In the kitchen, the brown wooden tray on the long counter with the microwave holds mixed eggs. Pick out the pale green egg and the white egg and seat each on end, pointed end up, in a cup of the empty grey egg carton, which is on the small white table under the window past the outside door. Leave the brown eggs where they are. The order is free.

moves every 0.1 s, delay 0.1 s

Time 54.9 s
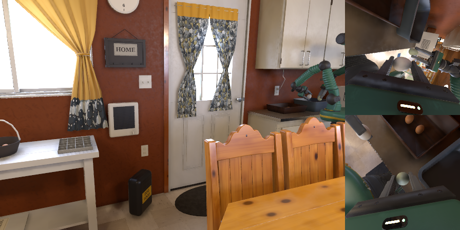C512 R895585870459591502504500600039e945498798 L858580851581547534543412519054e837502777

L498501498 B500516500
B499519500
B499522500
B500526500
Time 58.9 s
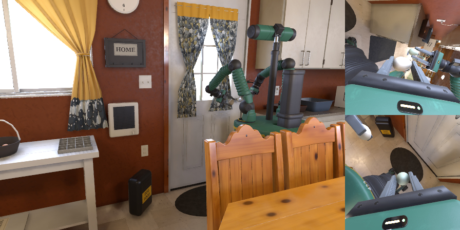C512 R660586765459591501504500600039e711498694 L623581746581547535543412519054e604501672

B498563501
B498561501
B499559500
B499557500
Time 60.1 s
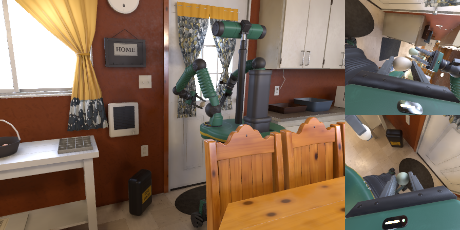C512 R596586736459591501504500600039e647498665 L559581717581547535543412519054e540501643

B499532500
B500529500
B500525501
B499521501
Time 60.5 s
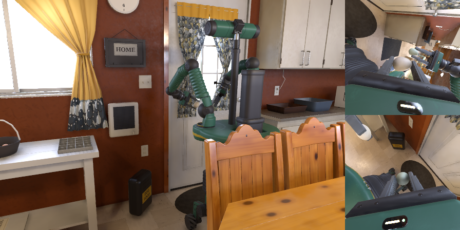C512 R584586731459591501503500600039e635498660 L546581712581547535543412519054e528501638

B499518500
B500515500
B500512500
B500508500
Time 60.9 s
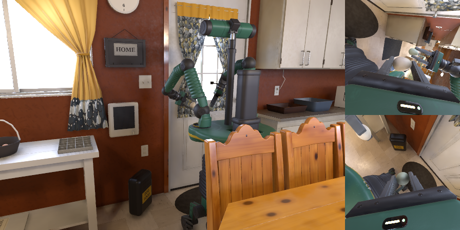C512 R578586728459591501503500600039e629498657 L540581709581547535543412519054e522501635

B500505500
hold
hold
hold
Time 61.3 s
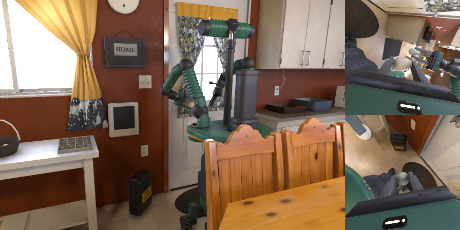C512 R576586727459591501503500600039e628498656 L539581709581547535543412519054e520501634

hold
hold
hold
B500502500
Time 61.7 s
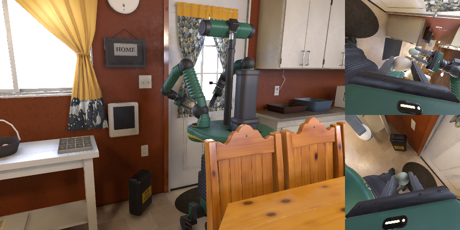C512 R576586727459591501503500600039e628498656 L539581709581547535543412519054e520501634

B500505500
B500509500
B500513500
B500518500
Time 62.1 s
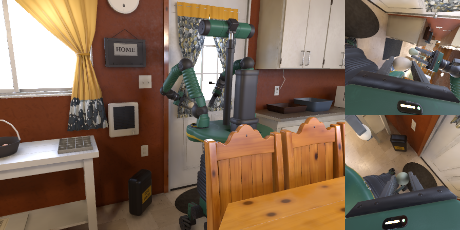C512 R574586726459591501503500600039e624498655 L536581708581547535543412519054e517501633

B499522500
B499526500
B500529500
B500533500
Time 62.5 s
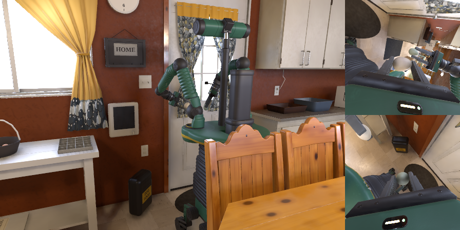C512 R563586721459591501503500600039e614498650 L526581703581547535543412519054e506501628

B499537500
B499541500
B500544501
B500547501
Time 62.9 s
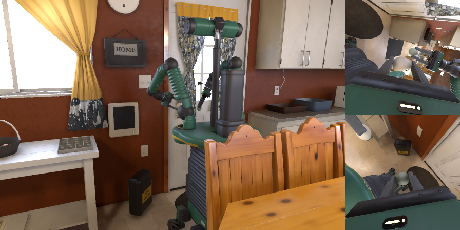C512 R547586714459591501503500600039e597498643 L509581695581547535543412519054e490501621

B499550500
B499554500
B499557500
B499559500
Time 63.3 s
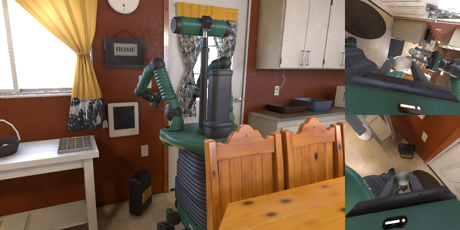C512 R525586704459591501503500600039e576498633 L488581686581547535543412519054e468501611

B499561500
B499563500
B499565501
B499567501
